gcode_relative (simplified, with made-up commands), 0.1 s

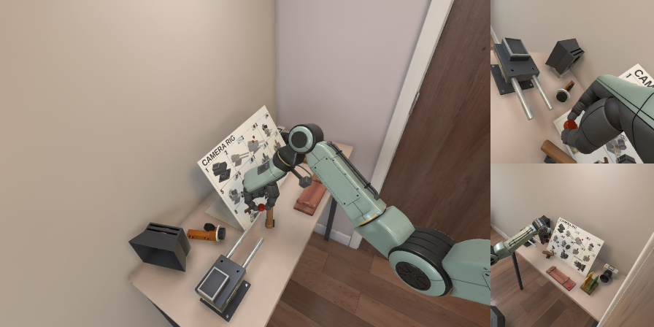R 728 199 147, 0 -1 -100, 52 86 0, 8, tips 19 37 148, 21 74 150, 8 54 76, -14 51 68. Base. Camera 311 420 704, 71 -31 -63, -47 -88 -10

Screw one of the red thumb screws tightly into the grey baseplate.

G91 G1 X-7.5 Y22.2 Z2.0 A0.0 B0.0 C4.3 S0.0
